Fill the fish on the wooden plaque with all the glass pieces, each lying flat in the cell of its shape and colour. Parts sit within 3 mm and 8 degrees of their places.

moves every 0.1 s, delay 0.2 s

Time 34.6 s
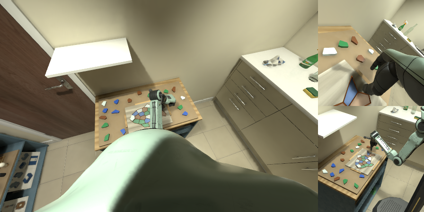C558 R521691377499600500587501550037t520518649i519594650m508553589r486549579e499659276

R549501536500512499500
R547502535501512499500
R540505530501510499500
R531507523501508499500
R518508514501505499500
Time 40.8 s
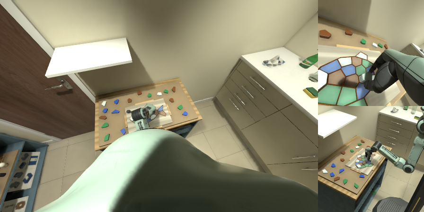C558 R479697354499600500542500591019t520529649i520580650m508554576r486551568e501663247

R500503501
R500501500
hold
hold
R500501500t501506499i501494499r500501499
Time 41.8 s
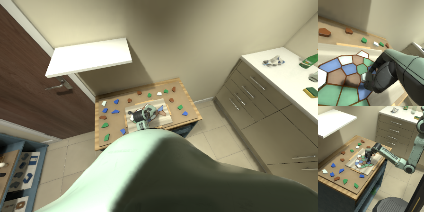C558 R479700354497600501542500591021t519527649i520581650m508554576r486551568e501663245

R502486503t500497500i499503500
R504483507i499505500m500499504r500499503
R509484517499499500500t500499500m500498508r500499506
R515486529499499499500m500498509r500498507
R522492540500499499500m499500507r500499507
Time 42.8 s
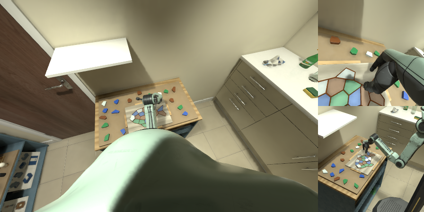C558 R493691380498600500538501592025t519525649i519587650m508551588r486548579e497661267

R527500550m500501501
R527500550501498499500
R527501550
R526502548501499499500
R522505540501499499500
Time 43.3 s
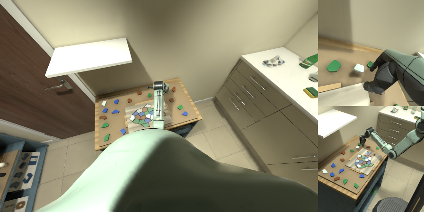C558 R507691408499600499535501594026t519525649i519587650m508552589r486548579e500653292

R517507531
R510508519502499500500
R503508508
R500507502
R500505500
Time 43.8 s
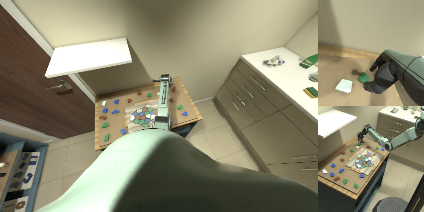C558 R516694425500600499533501594026t519525649i519587650m508552589r486548579e505642309

R500503500
hold
hold
hold
R500508500t500499500i500502500
R500516500
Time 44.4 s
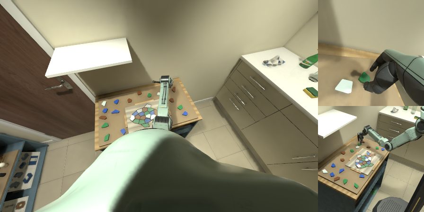C558 R516696425500600500533500594026t519525649i519587650m508552589r486548579e505642309

R500517500
R500512500t500499500
R500508500
R500505500
R500502500
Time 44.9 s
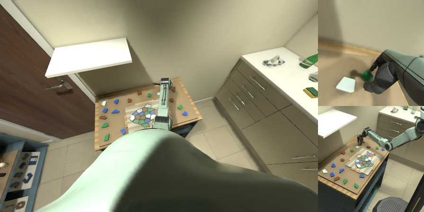C558 R516703425500600500533500594027t519524649i519589650m508552590r486548579e505642309

hold
hold
R500500500t500504500i500494500
R500501500t500506500i500493500
Ri501493500
Rt500505500i501492500
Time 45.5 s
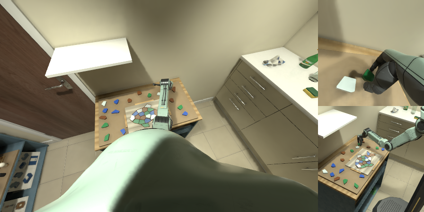C558 R516704425500600500533500594024t519526649i519586651m508552590r486548579e505642310

Rt500505500i501493500
Rt500503499i500496499m500500499
Rt501507498i501493497m500500497r500500497
R500500499t501508498i501492497m500499496r500500496
R500495500t501510498i501491498m500500496
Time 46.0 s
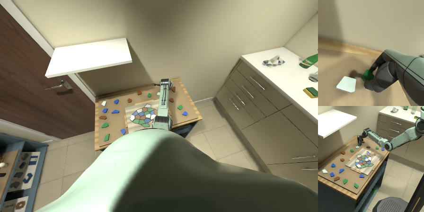C558 R517704426500600500533500594018t519529649i520580651m508553589r486548579e505642310

R500489500m500500496r500500497
R498482498500499500500t501509498m500500496r500500497
R495478492m500500496r500500497
R489477482499498500500m500500496r500501497
R481480471499496500500
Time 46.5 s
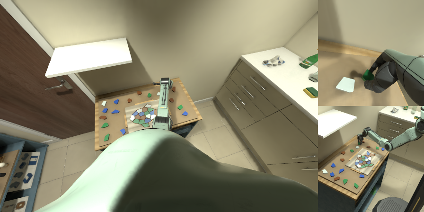C558 R516699424500600500532500595017t519530649i520580650m508552582r487548573e504643308

R474487460499494500500m500500496r500501497
R469494452498493500500
R467499449498493501500m500501498r500501497
R467500449497493501500
R466501449497492500500
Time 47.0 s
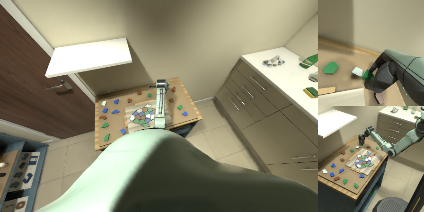C558 R504691405500600500524500597017t519530648i520580650m508553577r486550569e500655288

R466501449498492500500m500501499r500501499
R467501448498493501500
R467501448497493501500
R467501449497493501500
R466501449497493501500
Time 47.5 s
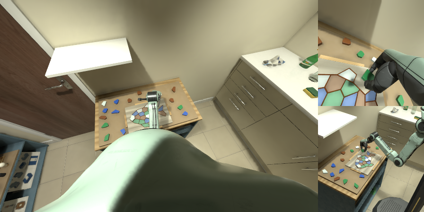C558 R486691376500600497510503599018t519530648i520580650m508554575r486551567e498662264

R466502449498493501500
R468502450498493500500
R473503458498494500500
R479504468498495501500
R487505480498497501500
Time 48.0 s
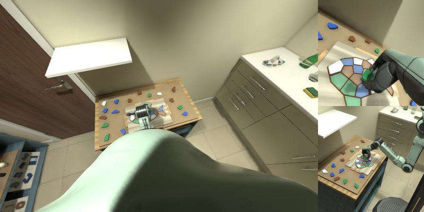C558 R469691349501600495497505600018t519530648i520580650m508554575r486551567e501663245

R494505491
R498504497499499501500
R499503500
hold
hold
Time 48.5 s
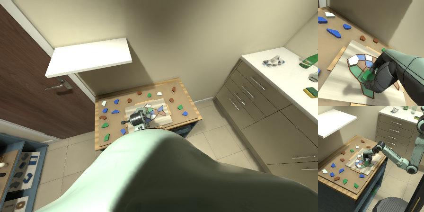C558 R465693341501600493493507600018t519530648i520580650m508554575r486551567e503663240

hold
R500507500
R500513501500501500500
R500513501
R500509501500501500500
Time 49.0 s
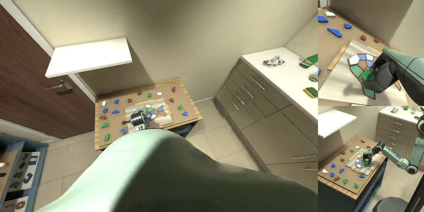C558 R464697341500600493494507600018t519530648i520580650m508554575r486551567e503663240

R500507500
R500504500
hold
hold
hold
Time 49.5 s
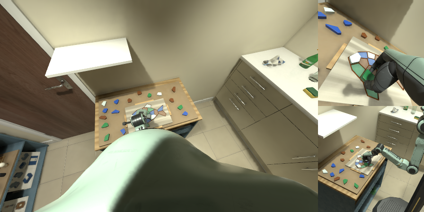C558 R464700341500600493495507600018t519530648i520580650m508554575r486551567e504663240

R500501500t500504499i500495499
Rt500501500i500499500
Rt500499500i500501500
hold
R500496500t500499500i500501500
R500491501t500499500i500501500
R501486503500499500500t500496500i499504500m500500501r500500501
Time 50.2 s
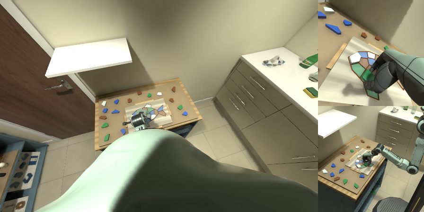C558 R464700341500600493495507600021t519528649i520582650m508554575r486551567e504663239

R503484507500496500500t500497500i499505500m500499506r500498506
R508485517500491499500t501499500m500499507r500497508
R514487529501485498500m500500507r500497508
R518492539502480497500m499500507r500499506
R521497544502476496500m499499506r500500504
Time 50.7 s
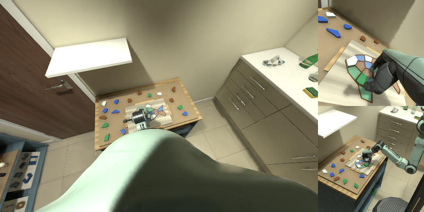C558 R466693345501600493488507599025t519525649i519587651m508553581r486549573e502663244

R523499547503474496500i500499499m500499504
R524500549504474497500t499500500m500500502r500500501
R525500549504474498500i500499500r500500501
R525499548504473498500
R524499548505473498500m500500501
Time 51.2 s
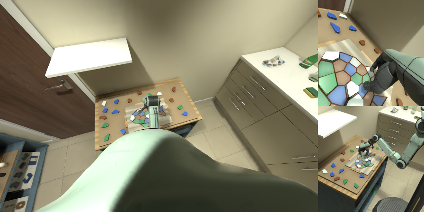C558 R477691370509600500446505584025t520526649i519587650m508552588r486548579e499661267

R523500547505474498500
R522500542504477498500
R520499538504479499500
R517500534504481500500
R516501531504483500500
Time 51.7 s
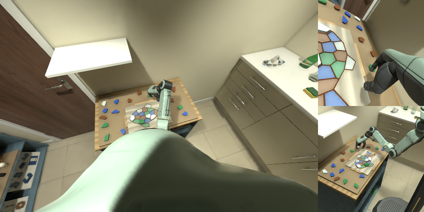C558 R490691396509599511413503549025t519526649i519587650m508552589r486548580e505651296

R515502528503485500500
R512504523502488500500
R509506518502490500500
R506508511502493500500
R503508505
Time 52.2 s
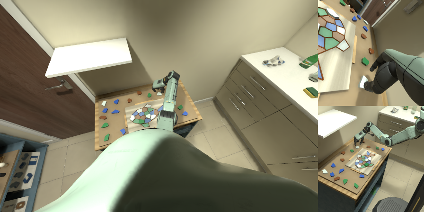C558 R498693414503598519402500518025t519526649i519587650m508552589r486548580e513632320

R501507501
R500504500
R500502500
hold
hold
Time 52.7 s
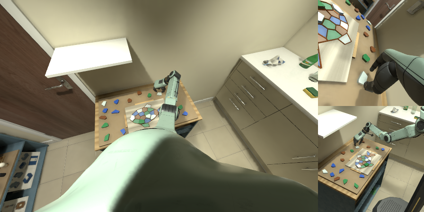C558 R499696417503598521401500514025t519526649i519587650m508552589r486548580e514630322

R500506500t500499500i500500499
R501512499t500496500i500504500
R502513499t500495500i500505500
R503511500
R502509500
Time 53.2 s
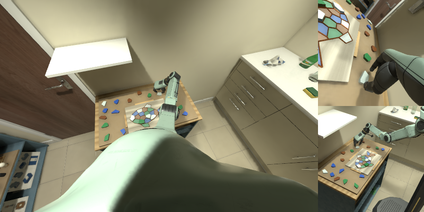C558 R499699417503598520401500514026t519524649i520588650m508552589r486548580e514629322

R501507500
R500505499
R500502500
hold
hold
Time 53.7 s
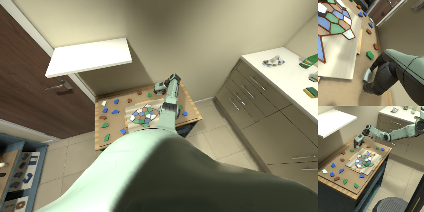C558 R500704417503598521401500514032t519521649i520592650m508552589r486548580e514628323

hold
R499501500t501505500i500496500
R499502500t501506500i500495500
Rt500506500i500495500
Rt500504500i500495500
Rt500503500i500495500
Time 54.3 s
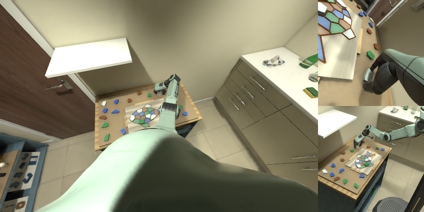C558 R500704417503598521401500514027t520525649i520589650m508552589r486548580e514628323

Rt500501500i500497500
Rt501505499i501494499m500500497r500501497
R500499500t501507498i501493498m500500496r500500496
R500495500t500509498i501491498m500500496
R500490499m500500496r500500497
R499483498m500500496r500500497
